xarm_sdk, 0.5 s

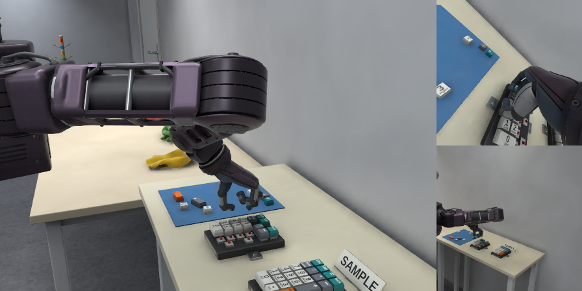R 443 -167 39, -2 1 -100, 96 -29 -2, 13, tips 14 23 90, 14 59 95, 5 37 61, -8 34 55, -18 33 49. Base. Camera -20 -859 428, 50 82 -29, 85 -53 -4
arm.set_servo_cartesian([443.5, -167.4, 39.1, -178.8, 0.0, 73.2])
arm.set_gripper_position(132)
arm.move_thumb(14.1, 22.6, 90.5)
arm.move_index(13.8, 58.7, 94.8)
arm.move_middle(5.4, 36.7, 61.0)
arm.move_ring(-8.4, 34.3, 54.5)
arm.move_little(-18.2, 33.0, 49.0)
base.move(0.0, 0.0, 0.0)

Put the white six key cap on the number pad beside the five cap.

arm.set_servo_cartesian([496.3, -48.3, 39.2, -180.0, 0.1, 63.7])
arm.set_gripper_position(121)
arm.move_thumb(14.0, 22.7, 90.5)
arm.move_index(13.7, 56.9, 92.4)
arm.move_middle(5.4, 36.7, 61.5)
arm.move_ring(-8.4, 33.3, 55.6)
arm.move_little(-18.1, 33.1, 49.5)
base.move(0.0, -0.1, 0.0)
